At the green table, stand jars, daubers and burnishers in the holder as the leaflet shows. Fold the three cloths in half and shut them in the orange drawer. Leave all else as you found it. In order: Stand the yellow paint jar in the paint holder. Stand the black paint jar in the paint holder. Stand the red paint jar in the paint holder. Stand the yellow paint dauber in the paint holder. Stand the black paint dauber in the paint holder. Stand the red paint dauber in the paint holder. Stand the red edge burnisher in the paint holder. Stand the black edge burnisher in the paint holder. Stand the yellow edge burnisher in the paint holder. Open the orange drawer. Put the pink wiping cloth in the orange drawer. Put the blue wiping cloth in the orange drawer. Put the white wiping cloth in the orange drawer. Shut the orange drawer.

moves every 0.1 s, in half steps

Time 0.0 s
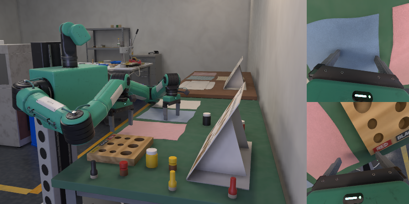C512 R461601568500600500439500421110e434572482 L525611645501600500439501421110e495594724

R498498499 L497498501
R497494501 L497494501
R497484501e500486500 L498484499e502484501
R497470501e500472500 L498468499e500468500
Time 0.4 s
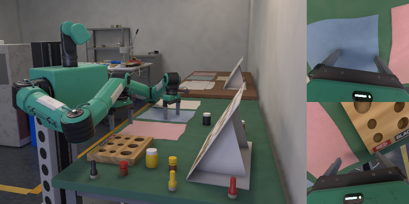C512 R461599568499600500439500421110e435571483 L525609645500600500439501421110e495593724

R498456499e498458499 L497454501e500454500
R496448500e500452500 L496446500e503450499
R496442500e502448501 L497442501e507446500
R498450499e502454501 L498450499e504452500
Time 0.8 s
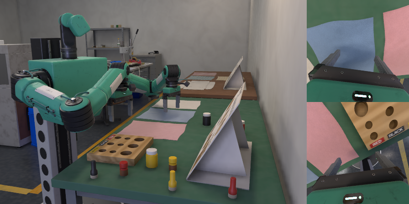C512 R461588568499600500439500420110e435561483 L525598645500600501439501421110e495583724

R498456499e500458500 L498456499e500456500
R498456499e500458500 L498454499e500456500
R497456501e500456500 L497454501e500456500
R497456501e500458500 L497454501e500456500
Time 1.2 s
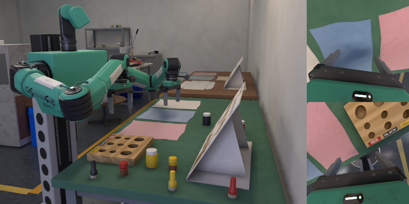C512 R461579568499600500439500421110e435552483 L525589645500600500439501421110e496574724

R497454501e500456500 L497454501e500454500
R498454499e500456500 L498454499e502454501
R498458499e500460500 L498458499e500456500
R496466500e498464499 L497466501e496462500
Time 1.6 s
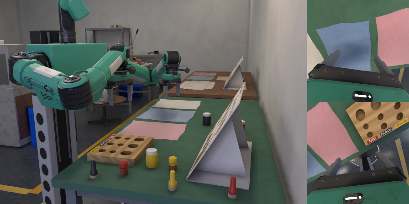C512 R462570568499600500439500421110e435543483 L525580645500600500439501421110e496565724

R496480500e498478499 L496478500e495476501
L496492500
hold
hold
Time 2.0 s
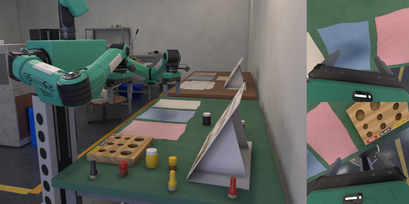C512 R461569567499600500439499421110e434540482 L525579645500600500439501421110e495562724

hold
hold
B501497504
B505487515
B511474531
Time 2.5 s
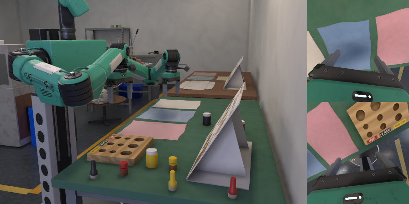C512 R462569568499600500441499419110e436540481 L524579646500600500441500420110e492562724

B517462546
B522452558
B525447565
R499498502 B526445568
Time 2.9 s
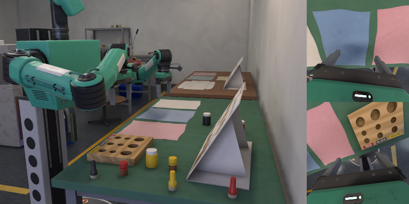C512 R463569559499600500454500411110e451540470 L512578646500600501454501411110e469562719

B525446566
B522452558
B518461548
B512474533
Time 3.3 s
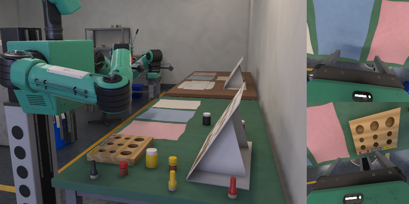C512 R466569551499600500469500405110e470540462 L501578645500600501468501405110e445562710

B506487517
hold
hold
hold
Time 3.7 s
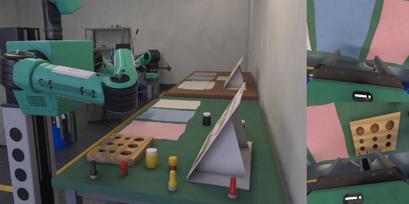C512 R468569551499600500473499404110e474540461 L498579646500600500473500404110e441562708

hold
hold
hold
hold
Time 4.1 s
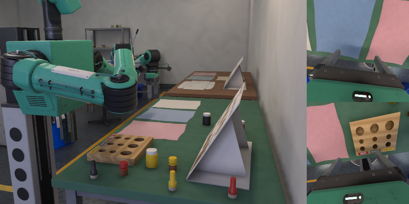C512 R468569550499600500473500404110e474540461 L498579645500600501473501404110e441562708

R501502491e496492488 L508500495e508476507
R505506480500500500495e490484473 L519502488500500500495e517446515
R514510464e485474456 L535504477e532392524
R518514455500500500494e478468447 L547506472500500500494e544334524
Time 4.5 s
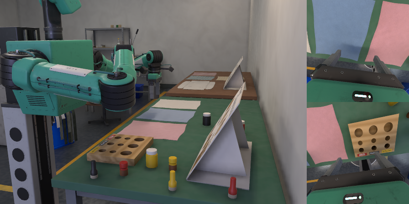C512 R469570548499600500473499404105e472537456 L501579644500600501472501404105e445550711

R518512459e480470453 L542504476e543288514
R512508468e482476464 L532502486e533304492
R508508475e484482472 L526502488e533356476
R508508475e484484472 L526500488e531396472
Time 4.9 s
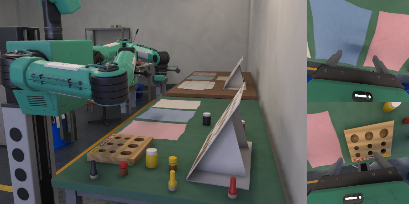C512 R473573539499600500473499404099e468531447 L511581640500600501473501404099e453512710

R511508474e485494475 L527502486e535426470
R512508468501500498495 L534504483498500499494
R520516451 L553506474498498499500
R529524433500500500494 L570510465500498500495
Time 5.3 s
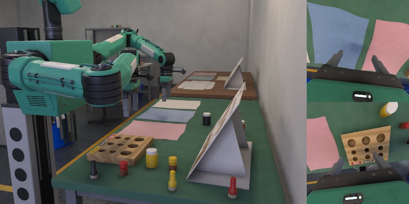C512 R476576532500600500473500404094e464531440 L519582636500600500473500404093e462497703

R533528422 L580512460
R533526422500500500495 L583512459500500500494
R532526428 L582512461
R532526428499500497494 L582512461499500497495
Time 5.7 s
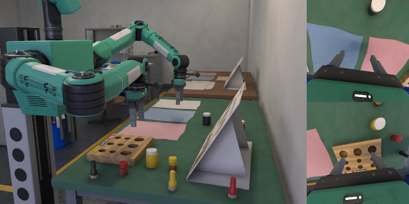C512 R484582517499600500473500404082e454535429 L537586627499600501473501404082e479488687

R533526426 L581512462
R531524425500500500495 L581510462499500497494
R531526425 L582510461
R531524430498502499496 L578510463500500500496
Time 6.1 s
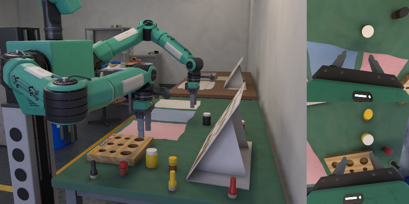C512 R490587503499600500473500404071e444537421 L552589619500600500473500404071e492489673

R527522437 L571510468
R522518448 L558508474
R514512464 L540504480499500497500
R506506478 L523500488
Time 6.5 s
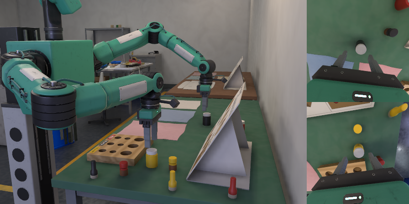C512 R496592490500600500472500404067e439538417 L567591612499600500472500404067e500493662

R501500491 L509498496
R499498497501500498503 L503498499500500500503
hold
R498500499500500500496 L497498501500500500497
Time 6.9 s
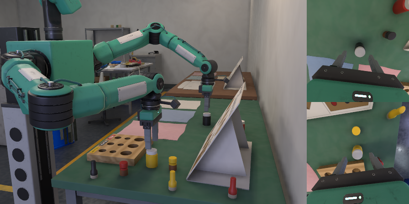C512 R497592489500600500472500404070e438538416 L569591611499600500472500404070e501493661

hold
R497498501
hold
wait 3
L498496499
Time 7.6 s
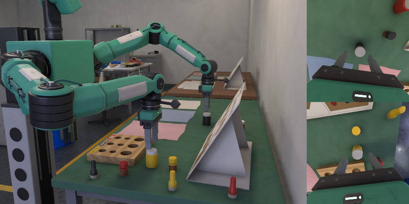C512 R497592489500600500472500404066e438538416 L569591612499600500472500404066e501493661

R497496501 L496494500
hold
hold
hold
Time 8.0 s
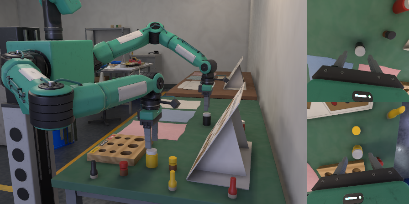C512 R497592489500600500472500404066e438538416 L568591612500600500472500404066e501493662

R498504499 L499502497
R497510501 L499508495501500498500
R497518501 L498516492
R497524501500498500500 L498524492
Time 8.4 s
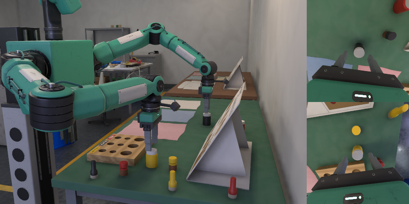C512 R497594489500600500472500404066e438539416 L568594610500600500472500404066e501494661

R497534501 L499532495
R499538502 L499536495
R499536502 L499534497
R497528501 L498528499
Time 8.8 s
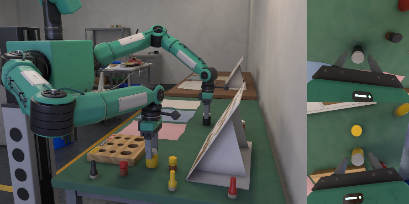C512 R497602490500600500473500404066e438543417 L569601609500600500472500404066e504497658

R496520500 L497520501e508502484
R498512499 L497512501e506496483
R498506499 L498504499
hold
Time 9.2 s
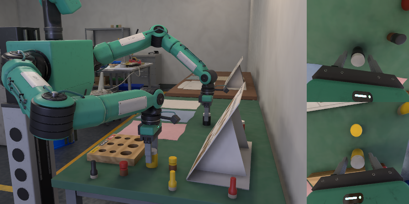C512 R497605490500600500473500404066e438544417 L569604609500600500472500404066e505497656

hold
hold
R498498499500500500496 L497498501498498499496
hold
R498498499500500500496 L498496499500500500496
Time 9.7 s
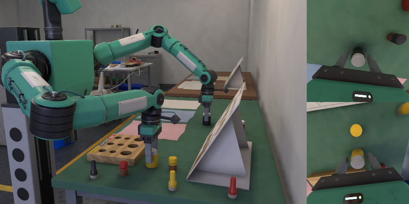C512 R497605490500600500473500404062e438544417 L569604610500600500473500404062e505497657

R497498501500500500496 L498496499
R498498499500500500496 L498498499501500498496
R497498501501500498496
R497498501501500498496 L497498501500500500496
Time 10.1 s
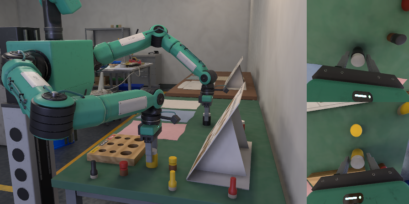C512 R497605490500600500473500404054e438544417 L569604609501600500473500404054e505497656

R497498501500500500496
R500498500500500500496 L497498501500500500496
R500498500500500500496
R498498499500500500496 L498496499500500500496
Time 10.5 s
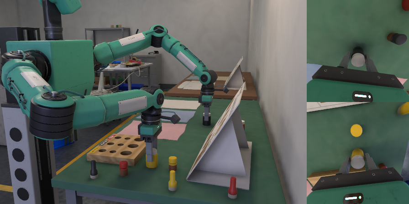C512 R497605490500600500473500404046e438544417 L569604610501600500473500404046e505497656

R497498501500500500496 L498496499
R497498501500500500496 L498498499500500500496
R498500499500500500496
R498500499 L497498501500500500496
R498500499500500500496 L497498501500500500505
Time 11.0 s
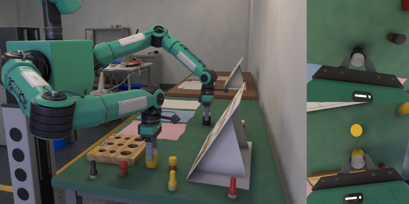C512 R497605490500600500473500404041e438544417 L569604609500600500473500404041e505497656

R498500499500500500505
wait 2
R498494499 L498492499
R498486499 L498486499
R497472501 L496474500
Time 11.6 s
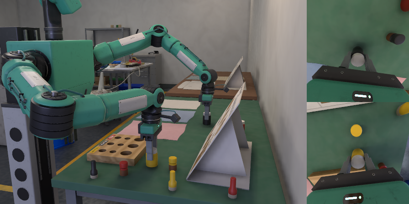C512 R497604490500600500473500404040e438544417 L569603609500600500473500404041e504497657

R495462501 L493466500
R487460506 L486458503
R478464513500502500500e502480497 L478454505500502500500
R465472519 L467454508
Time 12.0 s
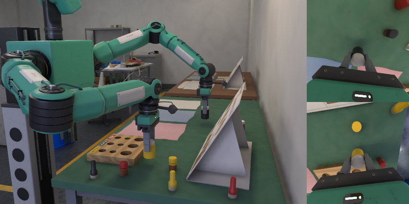C512 R495596491500600500473500404040e438540416 L566595610501600500472500404041e501492660

R455480524 L457458514
R445490530 L449460516
R440496534 L444462515
R439500536 L443464517
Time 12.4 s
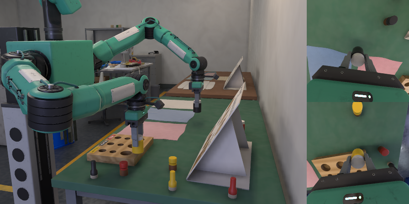C512 R482594498500600500472500404040e437540416 L555586614501600500472500404041e494486667

R441500532500500500500 L446466516
R451502527 L452470513
R462502521 L459474510499500502500
R476502513 L470480507
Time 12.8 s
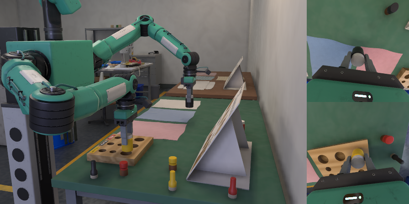C512 R473594503500600500472500404040e438541417 L546581617500600500472500404041e487482675

R486502508 L480488506
hold
L496496500
hold
hold
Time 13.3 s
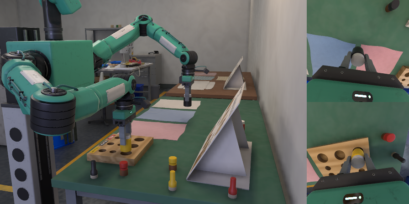C512 R472595504500600500472500404040e438542417 L544580617500600500472500404041e485482677

hold
R497502498
R497504498
R497508498
R498510499
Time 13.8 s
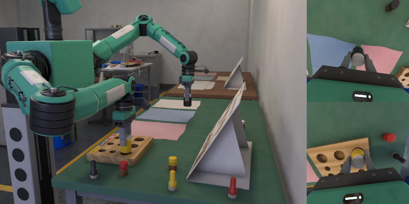C512 R472596503500600500472500404040e438542417 L544580617500600500472500404041e485482677

R498510499
R498508499
R498506499
R498506499
